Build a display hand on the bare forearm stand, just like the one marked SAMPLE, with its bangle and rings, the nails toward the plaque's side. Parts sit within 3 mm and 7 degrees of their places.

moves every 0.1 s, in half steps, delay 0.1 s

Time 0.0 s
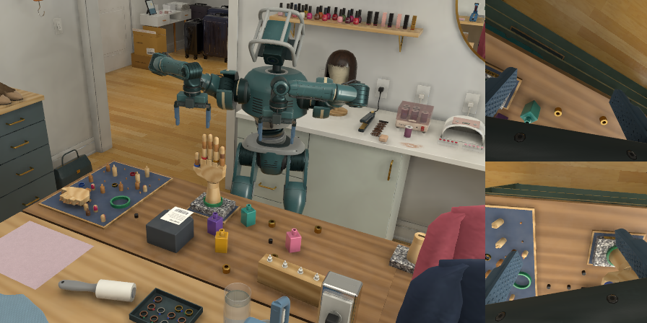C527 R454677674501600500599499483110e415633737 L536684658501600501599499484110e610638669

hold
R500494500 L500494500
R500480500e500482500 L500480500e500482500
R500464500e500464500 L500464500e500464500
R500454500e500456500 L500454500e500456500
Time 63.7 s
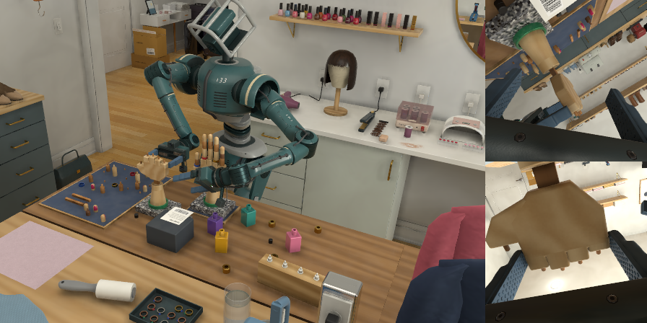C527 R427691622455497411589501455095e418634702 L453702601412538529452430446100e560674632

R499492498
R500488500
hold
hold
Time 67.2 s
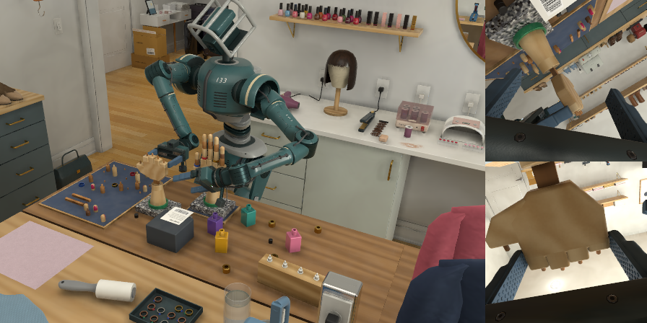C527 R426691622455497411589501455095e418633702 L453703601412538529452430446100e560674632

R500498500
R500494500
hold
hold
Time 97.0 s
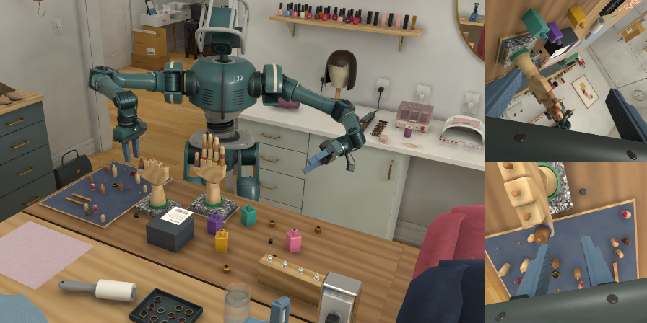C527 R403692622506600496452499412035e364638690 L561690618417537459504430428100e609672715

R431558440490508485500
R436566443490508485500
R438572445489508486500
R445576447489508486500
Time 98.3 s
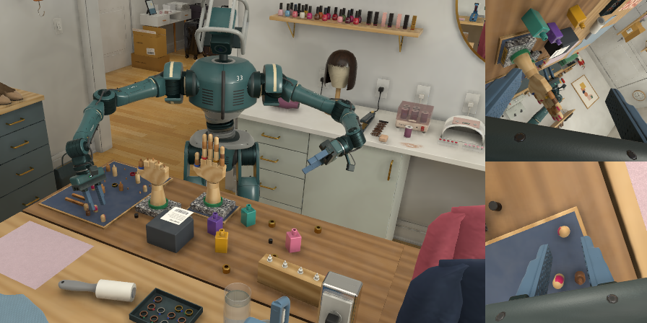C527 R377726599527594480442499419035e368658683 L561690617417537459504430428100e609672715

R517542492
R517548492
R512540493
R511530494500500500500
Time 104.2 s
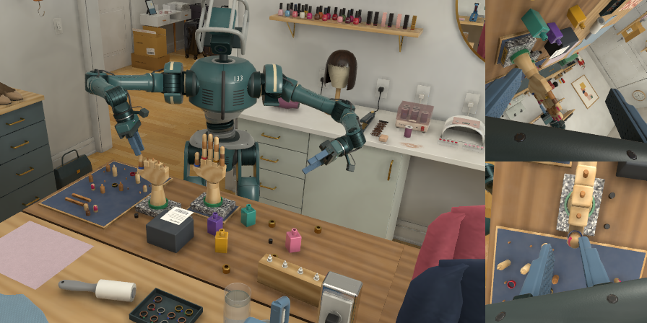C527 R409687636530595497487501401030e355644703 L561690617417537459504430428100e609672715

R472552577505516516500
R473560575507516518500
R475564571507516518500
R477568567504516517500
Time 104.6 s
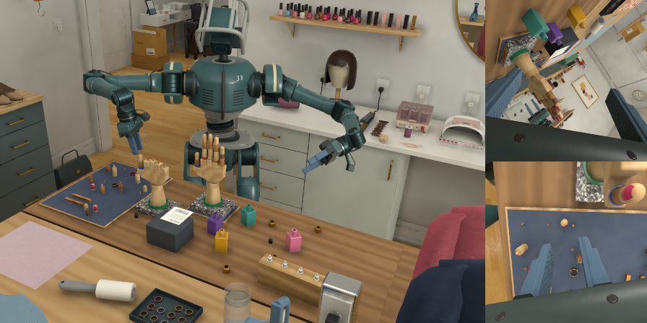C527 R404698653517598498475503403030e350649715 L561690617417537459504430428100e609672715

R478574562503516516500
R480576555503516516500
R484574541504514515500
R490564526503510513500
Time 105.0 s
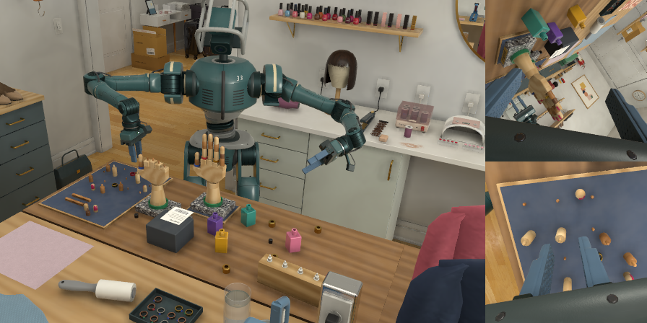C527 R399715666505600499463501407030e348653723 L560690618417537459504430428100e609672715

R494544512502506509500
R498518504500504503500
hold
R500500500
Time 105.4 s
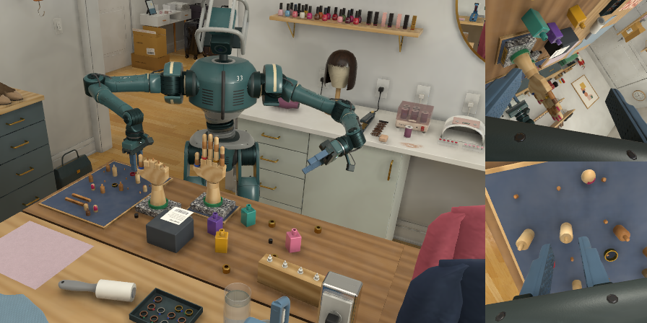C527 R398722668500600500459500409030e348654722 L560690617417537459504430428100e609672715

hold
R500512500
R500534500
R500548500
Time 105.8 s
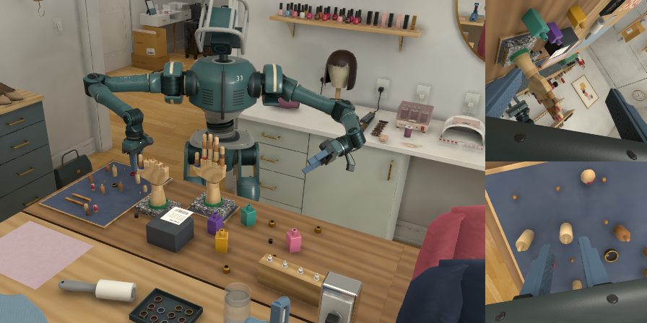C527 R398724668500600500459500409030e348654721 L561690617417537459504430428100e609672715

R500548500e502500486
R500536500e502498486
R500526500
R500516500
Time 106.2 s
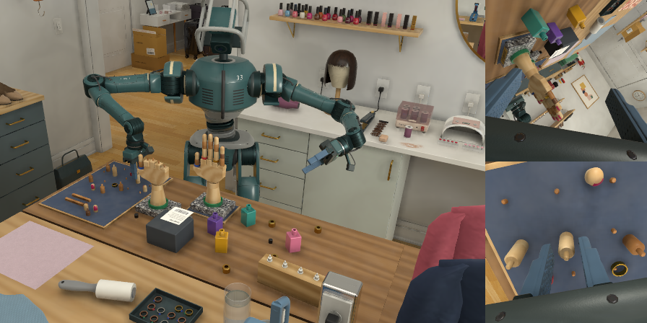C527 R398734668500600500459500409030e349654719 L561690617417537459504430428100e609671715

hold
hold
hold
R500500500500500500470
hold
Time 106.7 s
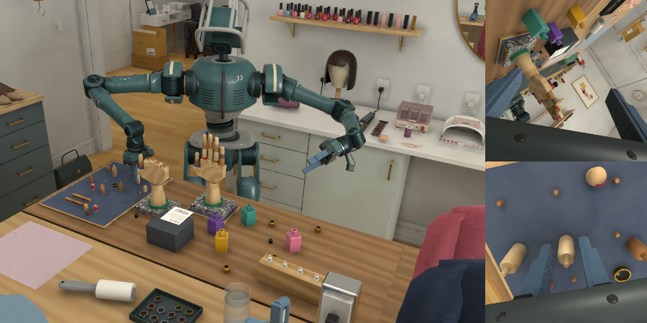C527 R398735668500600500459500409030e349655718 L561690617417537459504430428100e609671715

hold
hold
hold
hold
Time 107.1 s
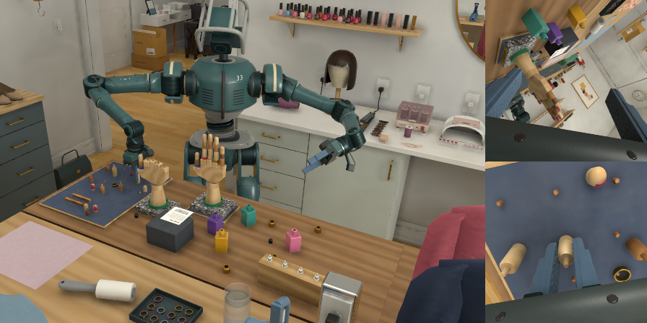C527 R398735668500600500459500409017e349655718 L561690617417537459504430428100e609671715

R500488500
R500466500
R504442492
R509422480
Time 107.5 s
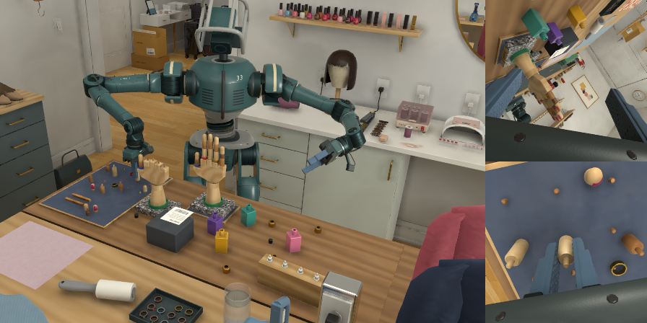C527 R398728667500600500459500409017e349654720 L560690617417537459504430428100e609671715

R515412467500502500500
R520414458
R524418450e518470449
R527420445500502500500e523462443
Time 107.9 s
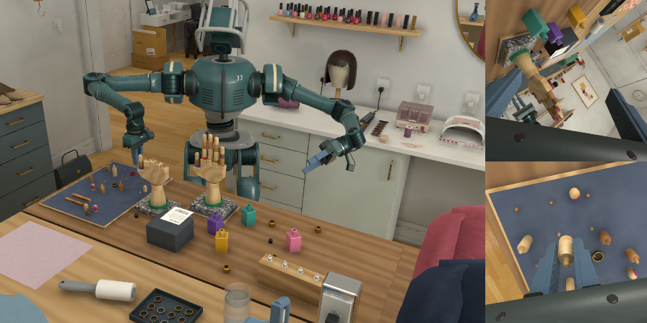C527 R402709659500600500458500409017e351649713 L560690617417537459504430428100e609672715

R529422441
R532426438500502500500
R533430435500502500500
R534432434500502500500
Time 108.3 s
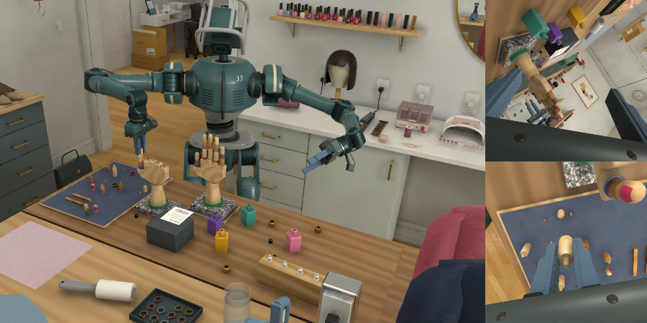C527 R409693645500600500456500410017e358641699 L560690617417537459504430428100e609672715

R534436431500502500500
R536440430
R534452434
R527470445498502501500
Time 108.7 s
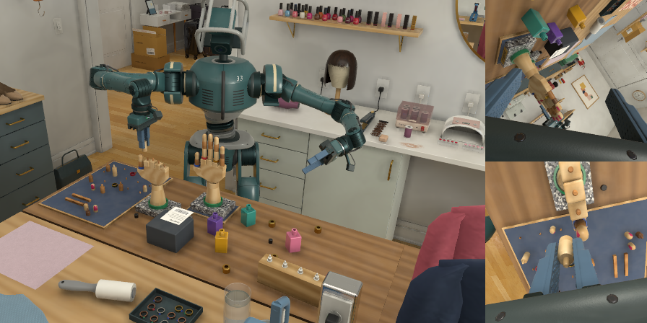C527 R416680630500600501455501411017e368635686 L561690617417537459504430428100e609672715

R520488464
R507498484
R500500497
hold
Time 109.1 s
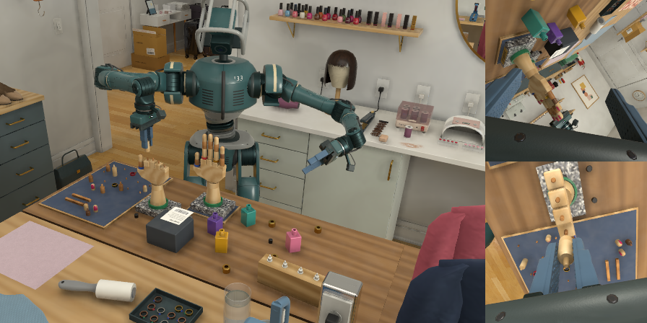C527 R419678625500600500455500411017e372634683 L561690617417537459504430428100e609672715

R500500500
R500506500
R500516500
R500524500
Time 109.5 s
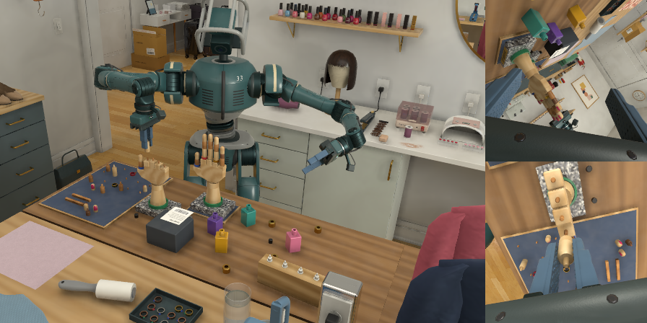C527 R419680625500600500455500411017e372634683 L561690617417537459504430428100e609672715

R500526500e495502504
R500524500
R500522500
R500520500
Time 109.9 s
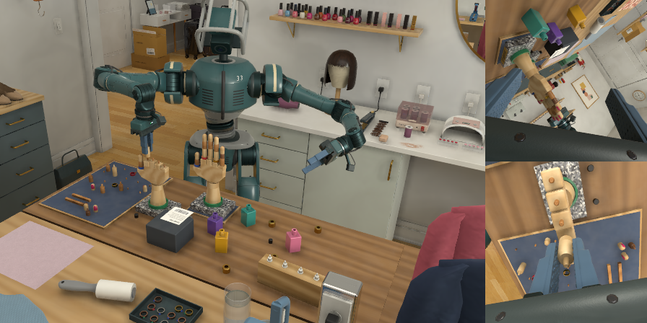C527 R419685625500600500455500411017e372635683 L561690617417537459504430428100e609672715

R500518500
R500512500
R500506500
hold
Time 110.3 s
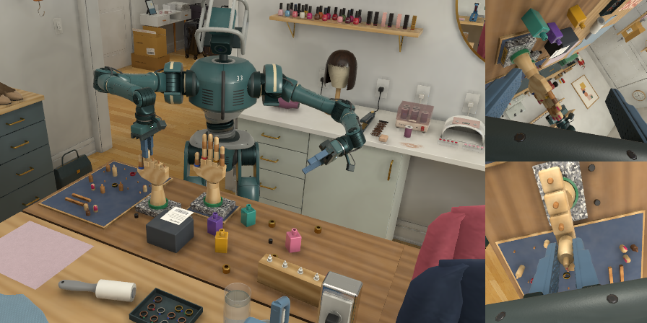C527 R419687625500600500455500411017e371636683 L561690618417537459504430428100e609672715

hold
R500502500502500499514
hold
hold
hold
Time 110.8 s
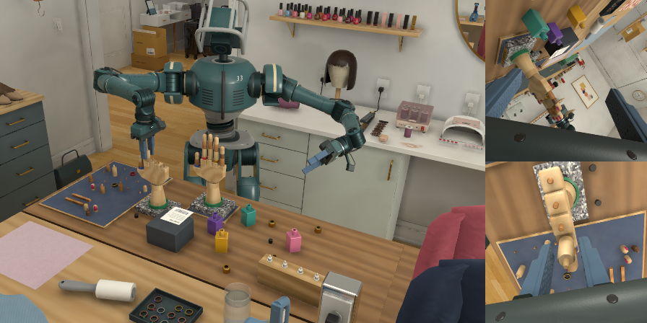C527 R419688625500600501455501411031e371636683 L560690617417537459504430428100e609672715

R500484500
R500458500
R489450514
R466466540498502501500
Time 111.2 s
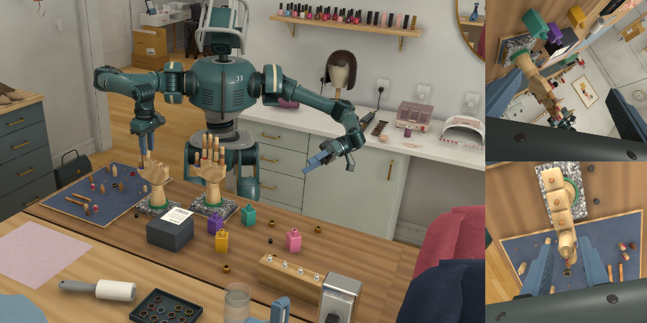C527 R418682625500600500455500411031e372635683 L561690617417537459504430428100e609672715

R445494560500506500500
R437524569500506500500
R437544571500506500500
R438552573501506502500
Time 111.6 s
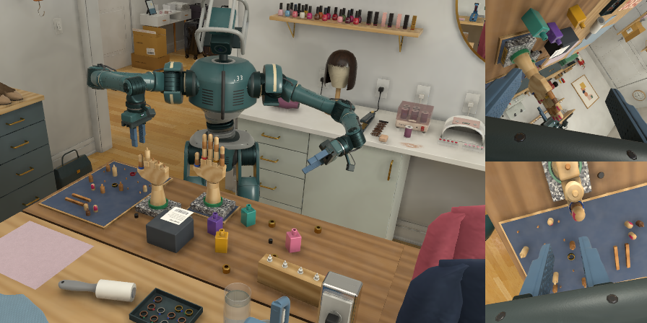C527 R407683639500600499451500413031e362637694 L560690617417537459504430428100e609672715

R440554572503506500500
R440556569502506499500
R439556567500506500500
R440558569500506500500
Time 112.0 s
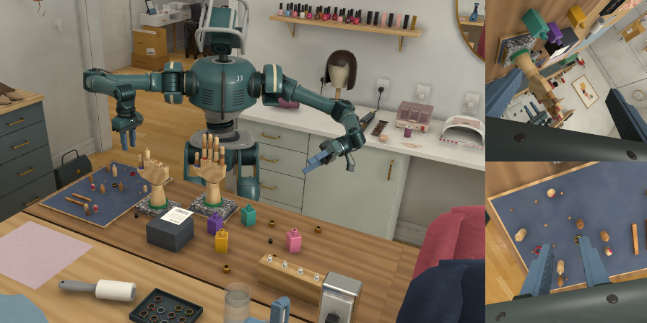C527 R392697656500600500447500415031e349649718 L561690617417537459504430428100e609672715

R442560568501506502500
R443562566501506502500
R445562565500504500500
R443564564500506500500e504534594
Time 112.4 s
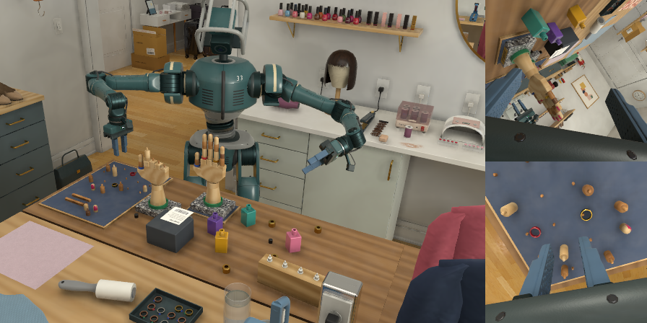C527 R382708670500600500444500417031e347655733 L561690617417537459504430428100e609672715

R450562556
R464556542500504500500
R477542526
R490518510
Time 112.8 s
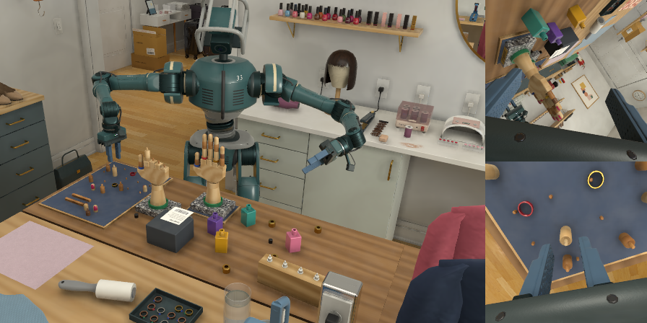C527 R372722681500600500441500419031e349660752 L561690617417537459504430428100e609671715

R497502503
hold
R500500500
R500514500
R500536503
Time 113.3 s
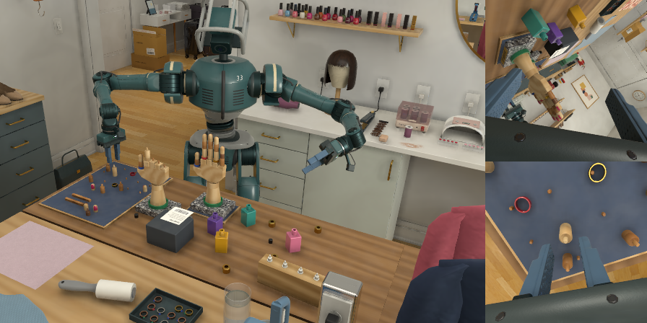C527 R371723682500600500441500419031e349660752 L561690617417537459504430428100e609671715

R500548503
R500546500e498500491
R500536500e499506493
R500526500e499502496
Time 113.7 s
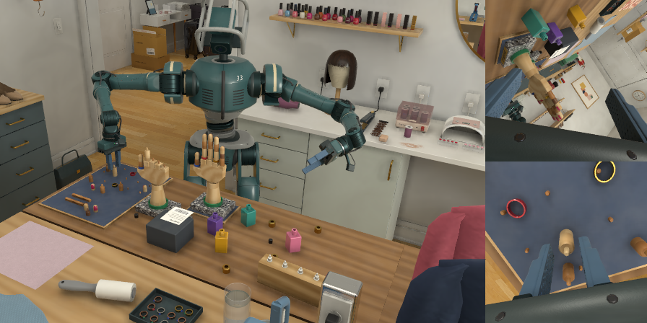C527 R371732682500600500441500419031e348660751 L560690617417537459504430428100e609672715

R500516500
R500508500502502499500
R500500500
hold
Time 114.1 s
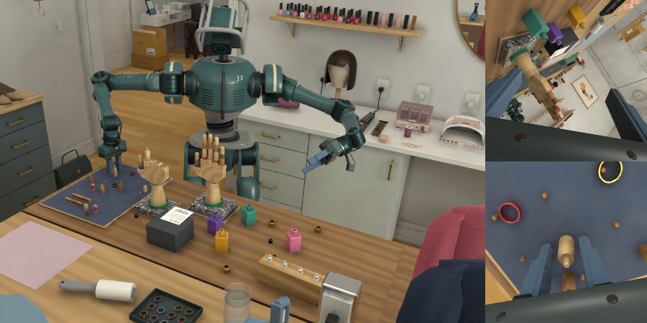C527 R371735682500600501441500419031e348660750 L561690617417537459504430428100e609672715

hold
R500500500500500500469
hold
hold
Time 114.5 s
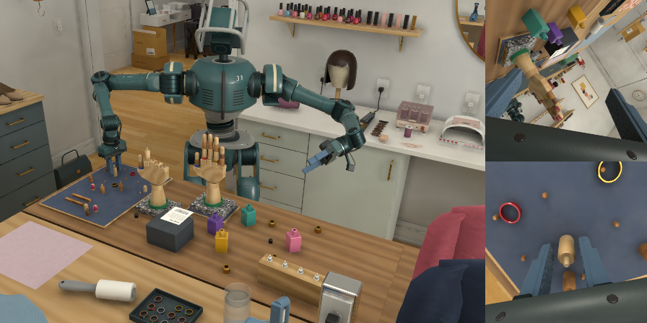C527 R371735682500600501440501420031e348660750 L561690617417537459504430428100e609672715

hold
hold
hold
R502486499
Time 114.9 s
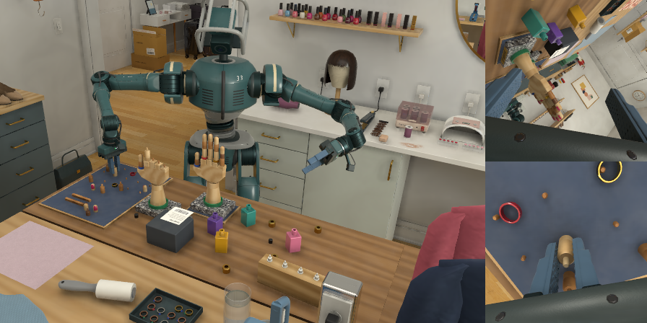C527 R371735682500600501440501420017e348660750 L561690617417537459504430428100e609672715

R503462495500498500500
R515438483
R530422468500496500500
R543416455500494500500
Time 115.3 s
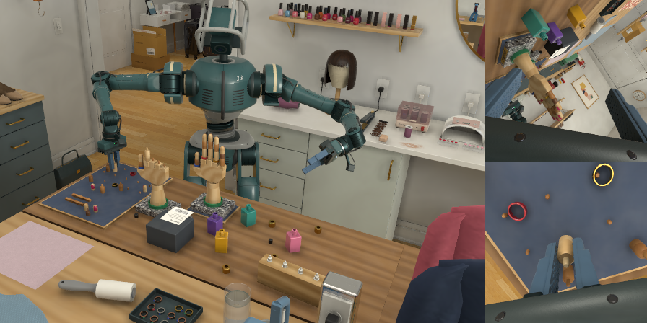C527 R373727680500600500441501419017e348659750 L560690618417537459504430428100e609672715

R550418447500494500500
R550420444
R553422442500496500500
R555424440500494500500
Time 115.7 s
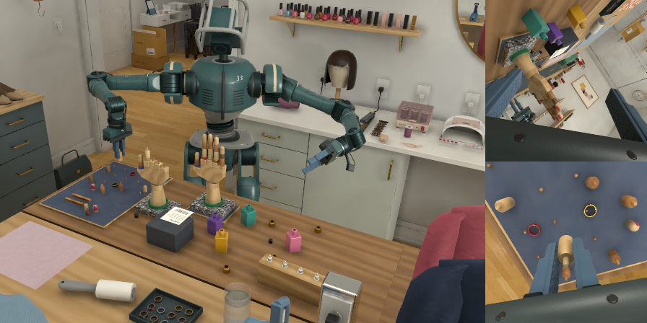C527 R384707667500600500444500417017e347654730 L560690617417537459504430428100e609672715

R555426440500494500500
R556428439500496500500e525452413
R558430438500496500500e532446415
R558432435500496500500
